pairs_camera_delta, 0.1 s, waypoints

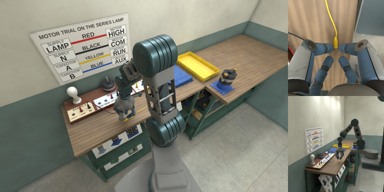R -115 114 821, -10 71 69, -25 66 -71, 26, tips 0 -22 157, 22 0 157, 0 22 157, -22 0 157. Base. Camera 749, 0 -67 -74

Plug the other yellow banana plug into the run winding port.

position x=+6 y=+23 z=+34 rotation rx=+0.1 ry=+0.0 rz=-0.5 thumb thumb_x=+0 thumb_y=+0 thumb_z=+0 index index_x=+0 index_y=+0 index_z=+0 middle middle_x=+0 middle_y=+0 middle_z=+0 ring ring_x=+0 ring_y=+0 ring_z=+0 | base forward=+0 left=+0 turn_left=+0.0
